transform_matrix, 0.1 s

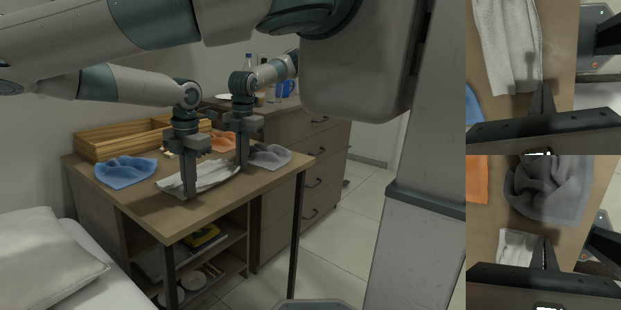R 412 -49 783, 0 0 -100, -99 -10 0, 4. L 386 187 785, 0 0 -100, -99 -11 0, 2. Base. Camera -176 597 1160, 65 -67 -37, -72 -70 -1
right matrix: 0.101 -0.995 -0.004 0.412 -0.995 -0.101 0.000 -0.049 0.000 0.004 -1.000 0.783; gripper: 0.004
left matrix: 0.105 -0.994 -0.004 0.386 -0.994 -0.105 0.000 0.187 0.000 0.004 -1.000 0.785; gripper: 0.002
base: 0.000 0.000 0.000

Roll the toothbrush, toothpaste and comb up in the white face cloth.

right matrix: 0.088 -0.996 -0.024 0.419 -0.996 -0.088 -0.001 -0.050 -0.001 0.024 -1.000 0.806; gripper: 0.005
left matrix: 0.087 -0.996 -0.023 0.396 -0.996 -0.087 -0.001 0.187 -0.001 0.023 -1.000 0.814; gripper: 0.004
